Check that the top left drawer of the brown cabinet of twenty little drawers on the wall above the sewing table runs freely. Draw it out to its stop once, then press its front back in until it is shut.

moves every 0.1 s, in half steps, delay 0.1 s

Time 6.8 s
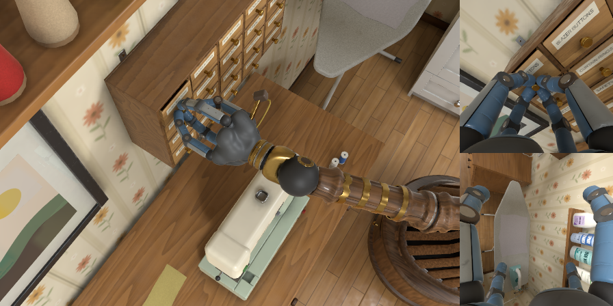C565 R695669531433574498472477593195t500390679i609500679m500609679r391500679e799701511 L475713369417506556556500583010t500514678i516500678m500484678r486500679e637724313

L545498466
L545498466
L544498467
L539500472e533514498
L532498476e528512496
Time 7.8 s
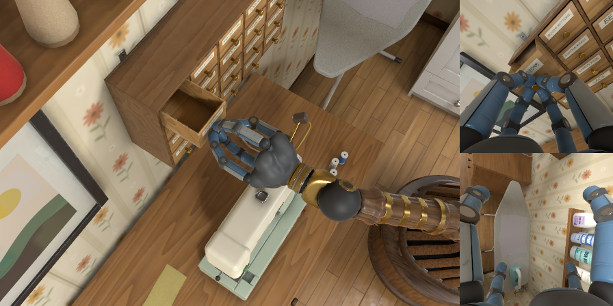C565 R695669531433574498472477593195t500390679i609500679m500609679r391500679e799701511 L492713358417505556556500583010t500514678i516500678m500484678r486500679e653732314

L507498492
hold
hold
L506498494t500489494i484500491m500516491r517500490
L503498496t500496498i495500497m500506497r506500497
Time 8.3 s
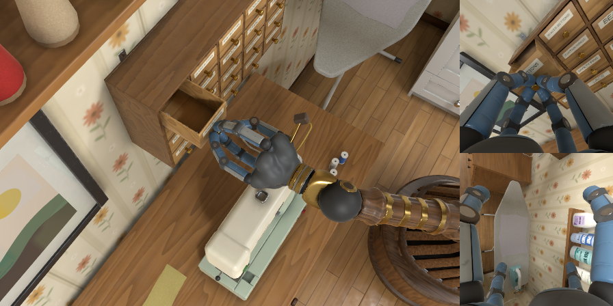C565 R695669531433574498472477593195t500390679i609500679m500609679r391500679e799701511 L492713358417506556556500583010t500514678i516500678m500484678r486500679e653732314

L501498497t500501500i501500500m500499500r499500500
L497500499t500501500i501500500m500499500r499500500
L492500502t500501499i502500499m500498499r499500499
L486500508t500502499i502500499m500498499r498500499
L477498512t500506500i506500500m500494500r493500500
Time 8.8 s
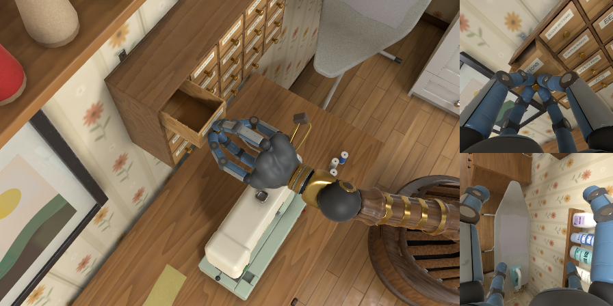C565 R695669530433574498472477593195t500390679i609500679m500609679r391500679e799701511 L491713358417505556556500583014t500516679i518501678m500482678r484500679e651731314

L471500518t500511500i509500501m500492501r490500500
L467500523t500511500i506499501r492500500
L463498525t500506500i504499501
L462496527t500500501i502499501
L462498527i502500501e457476496
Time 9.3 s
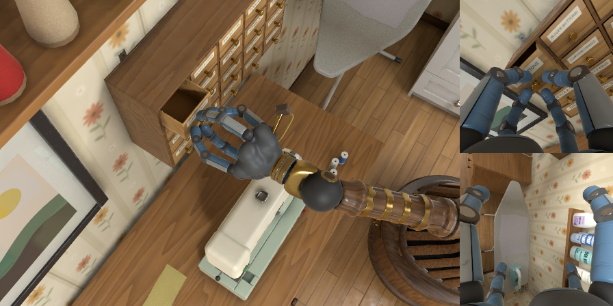C565 R695669531433574499472477593195t500390679i609500679m500609679r391500679e799701511 L482714364418505556556500583034t500528678i525500678m500475679r474500678e641726313

L467498523i502500501
L471498518
L480498513i502500501
L485498510
L492498507
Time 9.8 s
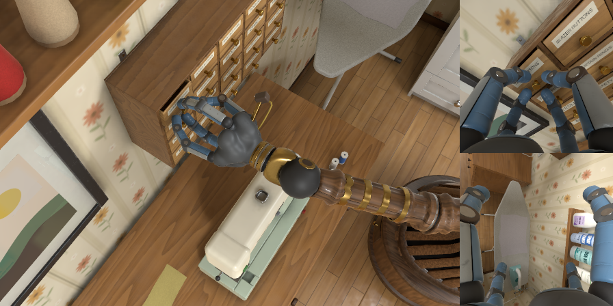C565 R695669530433574499472477593195t500390679i609500679m500609679r391500679e799701511 L473713370417505556556500583032t500526679i526500679m500474679r474500679e633722313

L495498503
L496498502
Li501500501
hold
hold
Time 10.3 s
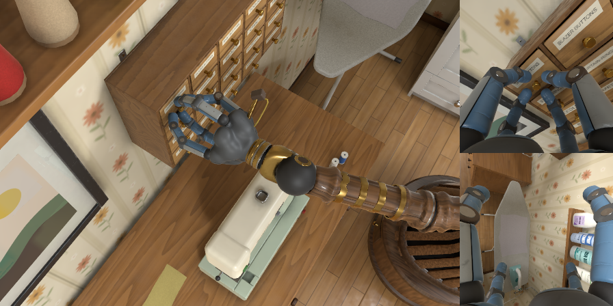C565 R695669530433574499472477593195t500390679i609500679m500609679r391500679e799701511 L472713371417505556556500583032t500526679i526500678m500474679r474500679e632721314

L513496491499500498500t500505500i508500501m500494500r495500500
L531492478498500496500t500513499i515500501m500489500r489500500
L552486465493500492500t500516500i517500500m500484500r484500501
L568484454491500487500t500517500i517500500m500482500r482500501
L573480449488500482500t500516500i516500499m500481500r481500500e540516485
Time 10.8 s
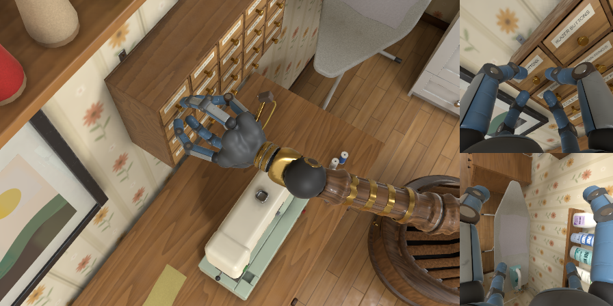C565 R694669531433574498472477593195t500390679i609500679m500609679r391500679e799701511 L480712366418511556556500583058t500540679i540500679m500462679r462500679e641726312

L569480451486500478500t500517500i517500500m500481500r481500500e529508482
L557484458487500480500t500517500i518500500m500481500r481500500
L543490470489502483500t500517500i518500500m500482500r482500500
L528494480492502486500t500511500m500488500
L517496486494502489500
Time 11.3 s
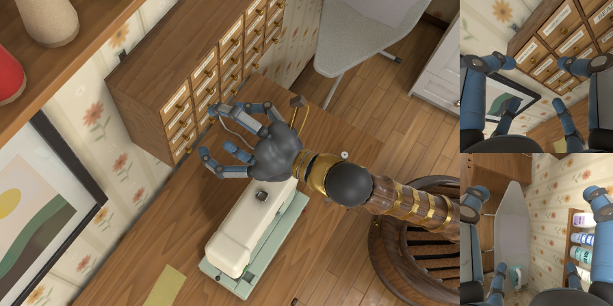C565 R695669530433574498472477593195t500390679i609500679m500609679r391500679e799701511 L495709355421530553556500583113t500567679i566500679m500434679r434500679e647728309

hold
L504498495499500498500
hold
hold
hold
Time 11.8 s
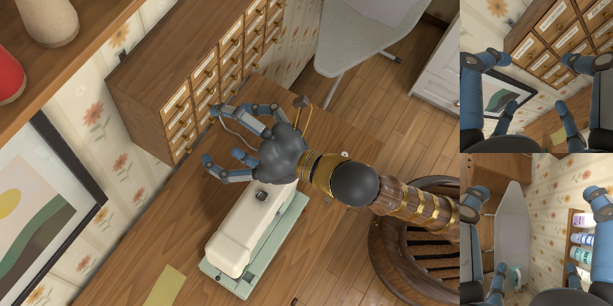C565 R695669530433574498472477593195t500390679i609500679m500609679r391500679e799701511 L497709354422534552556500583119t500570679i570500679m500431679r430500679e646727309

hold
hold
hold
hold
hold
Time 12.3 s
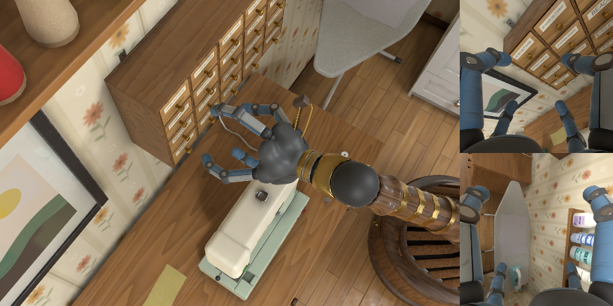C565 R695669531433574498472477593195t500390679i609500679m500609679r391500679e799701511 L497709354422534553556500583119t500570679i570500679m500431679r430500679e646727309

hold
hold
hold
hold
hold
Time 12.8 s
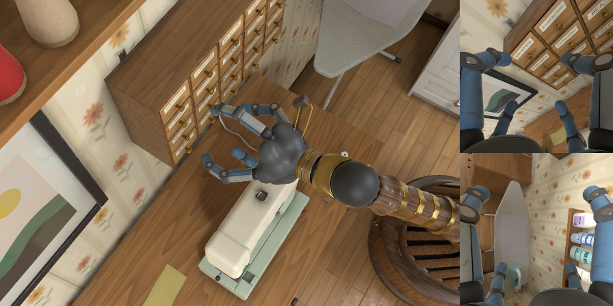C565 R695669530433574498472477593195t500390679i609500679m500609679r391500679e799701511 L497709354422534553556500583119t500570679i570500679m500431679r430500679e646727309

done
